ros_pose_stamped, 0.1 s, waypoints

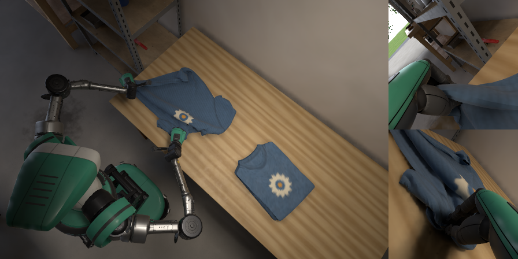R 537 -61 821, 20 15 -97, 79 56 25, 0, tips 14 41 125, 22 51 126, 4 51 126, -13 47 121, -27 49 109. L 584 360 841, 9 24 -97, -35 -90 -25, 0, tips 17 -40 125, 22 -53 126, 4 -47 125, -12 -47 122, -28 -49 109. Base. Camera 329 -389 2077, 23 21 -95, 68 -73 0
right_pose: {position: {x: 0.5374, y: -0.0613, z: 0.8208}, orientation: {x: 0.453, y: 0.883, z: 0.114, w: 0.053}}
right_gripper: {position: 0.0000}
right_thumb: {thumb_x: 0.0142, thumb_y: 0.0407, thumb_z: 0.1247}
right_index: {index_x: 0.0219, index_y: 0.0509, index_z: 0.1259}
right_middle: {middle_x: 0.0042, middle_y: 0.0508, middle_z: 0.1259}
right_ring: {ring_x: -0.0126, ring_y: 0.0474, ring_z: 0.1212}
right_little: {little_x: -0.0272, little_y: 0.0492, little_z: 0.1093}
left_pose: {position: {x: 0.5841, y: 0.3600, z: 0.8409}, orientation: {x: -0.975, y: 0.184, z: -0.023, w: 0.125}}
left_gripper: {position: 0.0000}
left_thumb: {thumb_x: 0.0174, thumb_y: -0.0402, thumb_z: 0.1245}
left_index: {index_x: 0.0222, index_y: -0.0527, index_z: 0.1264}
left_middle: {middle_x: 0.0044, middle_y: -0.0472, middle_z: 0.1247}
left_ring: {ring_x: -0.0125, ring_y: -0.0473, ring_z: 0.1218}
left_little: {little_x: -0.0280, little_y: -0.0490, little_z: 0.1087}
base: {forward: 0.0000, left: 0.0000, turn_left: 0.000}

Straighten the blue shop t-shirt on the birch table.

right_pose: {position: {x: 0.5367, y: -0.0651, z: 0.8346}, orientation: {x: 0.453, y: 0.882, z: 0.118, w: 0.055}}
right_thumb: {thumb_x: 0.0217, thumb_y: 0.0863, thumb_z: 0.0949}
right_index: {index_x: 0.0176, index_y: 0.0233, index_z: 0.1110}
right_middle: {middle_x: 0.0048, middle_y: 0.0370, middle_z: 0.1178}
right_ring: {ring_x: -0.0126, ring_y: 0.0482, ring_z: 0.1211}
right_little: {little_x: -0.0275, little_y: 0.0494, little_z: 0.1093}
left_pose: {position: {x: 0.5840, y: 0.3608, z: 0.8410}, orientation: {x: -0.975, y: 0.184, z: -0.023, w: 0.125}}
left_thumb: {thumb_x: 0.0223, thumb_y: -0.0856, thumb_z: 0.0957}
left_index: {index_x: 0.0178, index_y: -0.0230, index_z: 0.1108}
left_middle: {middle_x: 0.0055, middle_y: -0.0359, middle_z: 0.1181}
left_ring: {ring_x: -0.0125, ring_y: -0.0472, ring_z: 0.1218}
left_little: {little_x: -0.0279, little_y: -0.0498, little_z: 0.1097}
base: {forward: -0.0001, left: 0.0000, turn_left: 0.000}
